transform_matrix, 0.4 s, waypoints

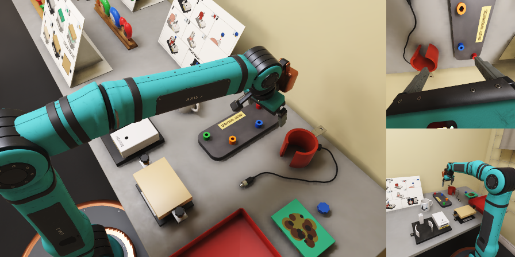R 709 136 173, 31 11 -94, -40 91 -3, 110. Camera 344 -358 867, 15 58 -80, 96 -29 -2
matrix: -0.860 -0.404 0.310 0.709 -0.391 0.914 0.107 0.136 -0.327 -0.029 -0.945 0.173; gripper: 0.110

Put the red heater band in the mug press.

matrix: -0.822 -0.487 0.296 0.805 -0.457 0.874 0.168 0.050 -0.341 0.003 -0.940 0.108
